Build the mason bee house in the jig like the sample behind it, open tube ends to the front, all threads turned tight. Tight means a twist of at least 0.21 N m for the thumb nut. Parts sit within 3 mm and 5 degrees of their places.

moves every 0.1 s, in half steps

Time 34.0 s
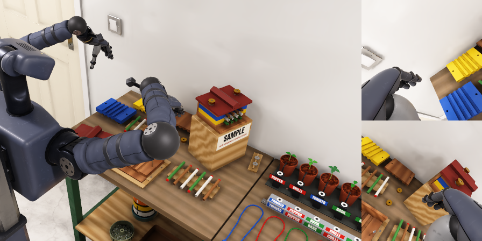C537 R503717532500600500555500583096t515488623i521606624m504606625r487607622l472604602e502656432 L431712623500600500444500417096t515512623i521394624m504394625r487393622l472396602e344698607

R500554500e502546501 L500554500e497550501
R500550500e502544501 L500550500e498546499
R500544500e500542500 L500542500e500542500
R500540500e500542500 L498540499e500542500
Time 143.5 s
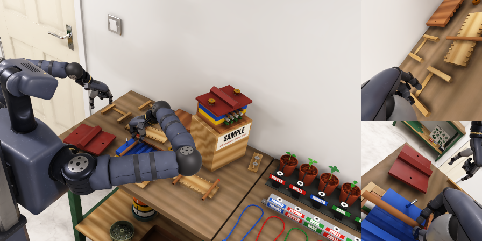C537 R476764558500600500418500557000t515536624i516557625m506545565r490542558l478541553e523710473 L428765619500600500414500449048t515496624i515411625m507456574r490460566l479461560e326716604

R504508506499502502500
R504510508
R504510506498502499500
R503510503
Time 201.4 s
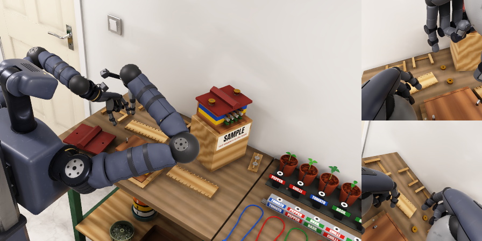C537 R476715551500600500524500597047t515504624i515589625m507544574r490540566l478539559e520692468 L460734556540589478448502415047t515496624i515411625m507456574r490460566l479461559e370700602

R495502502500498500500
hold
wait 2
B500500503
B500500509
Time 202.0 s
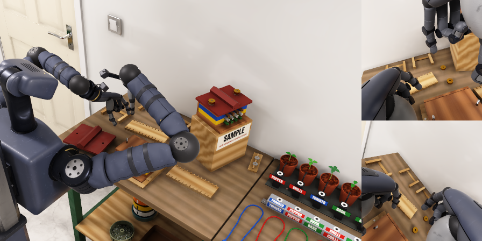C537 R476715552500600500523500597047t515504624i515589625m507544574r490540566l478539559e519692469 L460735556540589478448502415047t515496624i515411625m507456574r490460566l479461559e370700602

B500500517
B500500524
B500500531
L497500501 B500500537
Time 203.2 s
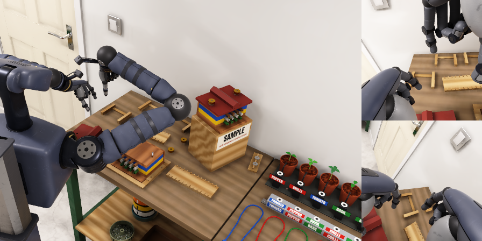C537 R439715582500600500482500598047t515504624i515589625m507544574r490540566l478539559e512692523 L423735580545589496486502401047t515496624i515411625m507456574r490460566l479461559e322700585

B500500579
B500500581
B500500583
B500500585
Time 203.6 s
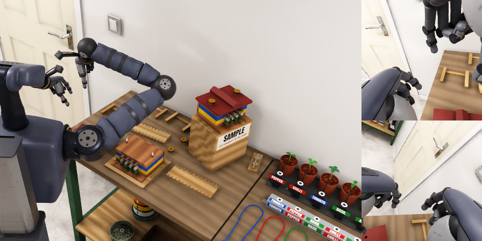C537 R413715591500600500459500591047t515504624i515589625m507544574r490540566l478539559e498692552 L398735586545589507510502401047t515496624i515411625m507456574r490460566l479461559e298700567

B500500586
R498500499 B500500587
B500500586
B500500585
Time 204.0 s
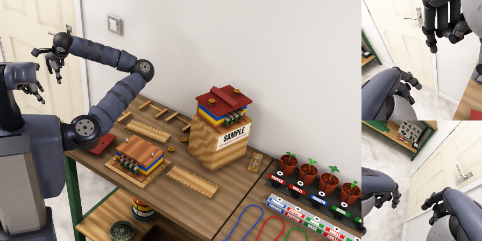C537 R383715595500600500437500578047t515504624i515589625m507544574r490540566l478539559e476692579 L370735585542589518535502406047t515496624i515411625m507456574r490460566l479461559e279700542

B500500584
B500500582
B500500579
B500500576
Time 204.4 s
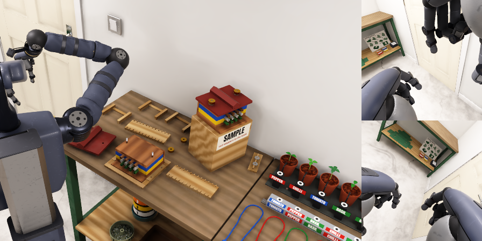C537 R355715591500600500420500561047t515504624i515589625m507544574r490540566l478539559e449692598 L345735578536589527557502418047t515496624i515411625m507456574r490460566l479461559e267700514

B500500573
B500500569
B500500564
R502500501 B500500559
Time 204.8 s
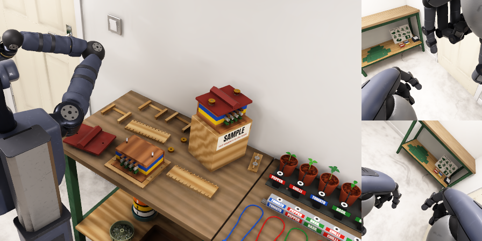C537 R333715582500600500410500543047t515504624i515589625m507544574r490540566l478539559e423692608 L325735568530589534573502431047t515496624i515411625m507456574r490460566l479461559e262700489

B500500554
B500500549
L502500501 B500500543
R502498501 B500500536
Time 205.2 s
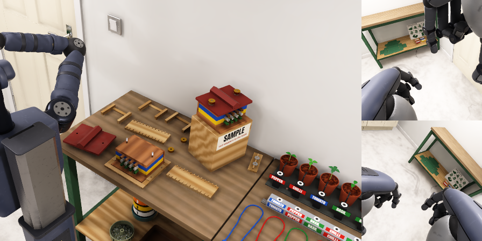C537 R318715573500600500404500529047t515504624i515589625m507544574r490540566l478539559e403692612 L313735558524589538582502443047t515496624i515411625m507456574r490460566l479461559e262700471

B500500530
L502498501 B500500524
R502500501 B500500517
R502500501 L502500501 B500500509
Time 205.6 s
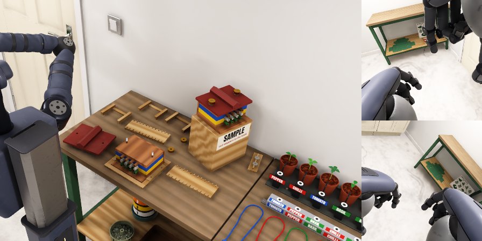C537 R312715568500600500402500522047t515504624i515589625m507544574r490540566l478539559e394692613 L307734552521589540586502449047t515496624i515411625m507456574r490460566l479461559e263700462

B499500503
B492500500
B482500500
B470500500
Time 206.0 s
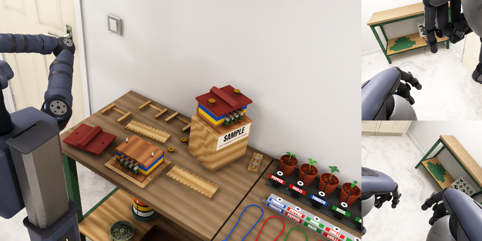C537 R313716566500600500402500521047t515504624i515589625m507544574r490540566l478539559e396692612 L309735551521589540586502450047t515496624i515411625m507456574r490460566l479461559e266700459

B459500500
B450500499
L505498498500500500500 B443500499
L502498501 B438500500
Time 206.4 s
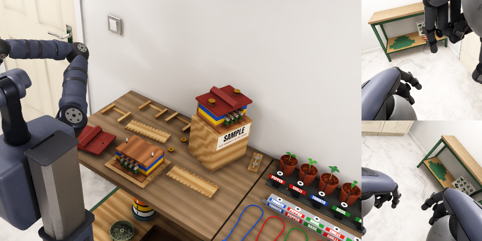C537 R331715555500600500402500521047t515504624i515589625m507544574r490540566l478539559e413692601 L327735539521589540586502450047t515496624i515411625m507456574r490460566l479461559e283700448

B434500500
B433500500
B434500500
B437500500
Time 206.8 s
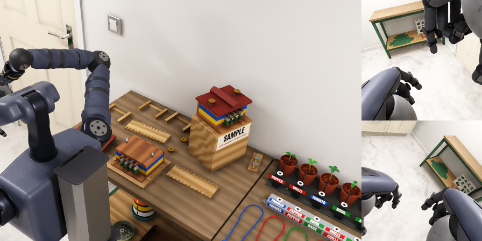C537 R356715540500600500402500521047t515504624i515589625m507544574r490540566l478539559e437692586 L351734524521589540586502450047t515496624i515411625m507456574r490460566l479461559e307700433

B442500500
B449500499
B458500500
B469500500
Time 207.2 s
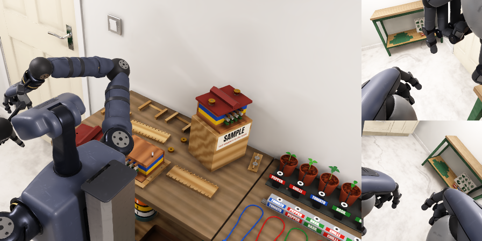C537 R375715528500600500402500521047t515504624i515589625m507544574r490540566l478539559e456692574 L370734512521589540586502449047t515496624i515411625m507456574r490460566l479461559e326700422

B480500500
B491500499
B498500496
B501500490
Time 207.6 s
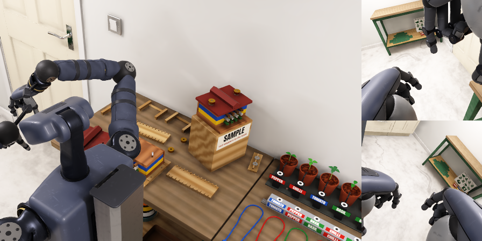C537 R379715525500600500402500521047t515504624i515589625m507544574r490540566l478539559e461692571 L375734510521589540586502449047t515496624i515411625m507456574r490460566l479461559e331700419

B501500481
B500500472
B500500464
R504500501 L504500501 B500500457
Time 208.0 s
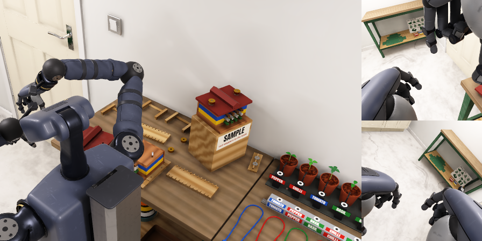C537 R386715531500600500404500529047t515504624i515589625m507544574r490540566l478539559e471692570 L380734516524589538582502443047t515496624i515411625m507456574r490460566l479461559e330700429

B500500450
B500500444
B500500438
B500500432
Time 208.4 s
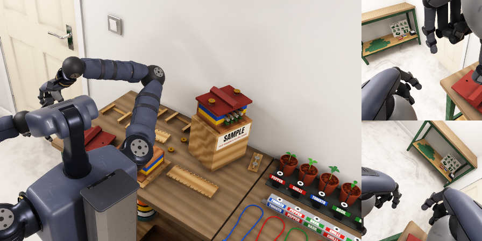C537 R402715541500600500410500544047t515504624i515589625m507544574r490540566l478539559e493692565 L394735527530589534572502430047t515496624i515411625m507456574r490460566l479461559e330700449

R502498501 B500500427
B500500424
R502500501 B500500421
B500500418
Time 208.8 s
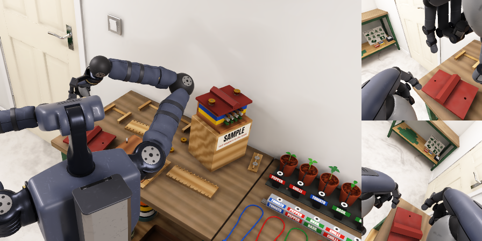C537 R427715550500600500422500563047t515504624i515589625m507544574r490540566l478539559e521693553 L416735538537589526554502416047t515496624i515411625m507456574r490460566l479461559e336700476

R501500498500502500500 L503498499500502500500 B500500416
B500500416
B500500416
B500500417
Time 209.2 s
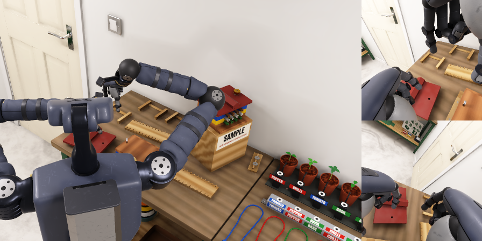C537 R456715552500600500441500581047t515504624i515589625m507544574r490540566l478539559e547692533 L442734544542589515531502405047t515496624i515411625m507456574r490460566l479461559e349700504

B500500418
B500500421
L498500499 B500500424
B500500428
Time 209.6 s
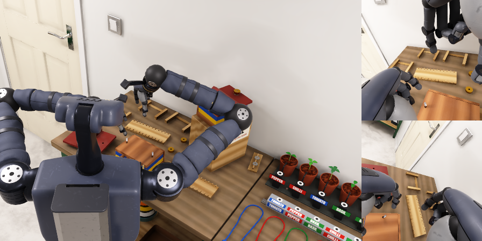C537 R483715548500600500462500592047t515504624i515589625m507544574r490540566l478539559e567692508 L468735543545589505507502400047t515496624i515411625m507456574r490460566l479461559e368700527

B500500433
B500500439
B500500445
B500500452
